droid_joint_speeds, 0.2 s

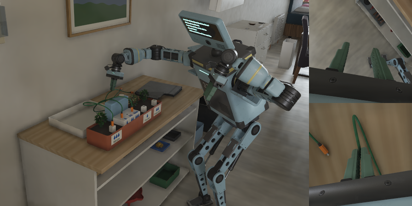R joints 111 68 -85 79 96 -71 -25, 580 -488 97, 27 19 -95, 55 -84 -1, 5. L joints 150 74 -84 121 -72 97 -153, 420 332 339, 34 -16 -93, -39 -92 1, 43. Torso joints 389. Base. Camera 1331 1457 905, -45 -80 -40, -88 47 5

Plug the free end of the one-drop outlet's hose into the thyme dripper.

[-0.21, -0.36, -0.22, -0.35, 0.09, 0.37, -0.29, 0.95, -0.01, 0.00, -0.01, 0.00, -0.01, -0.01, 0.00, 0.61, 0.005, 0.000, 0.000, 0.00]
